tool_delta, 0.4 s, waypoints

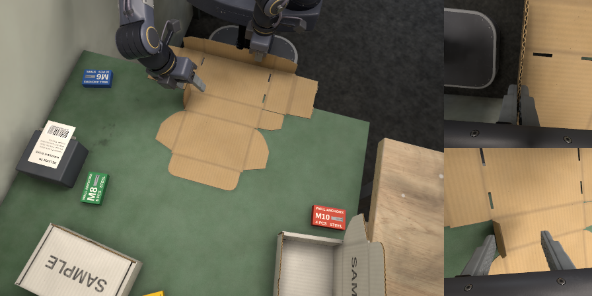R -79 746 461, 40 91 9, 88 -36 -33, 60. L 112 779 581, 0 100 1, -28 1 -96, 3. Base. Camera 1629, 1 93 35, 100 -1 0

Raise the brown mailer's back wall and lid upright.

R490485492527515504490 L500500500501501500497 B500500500
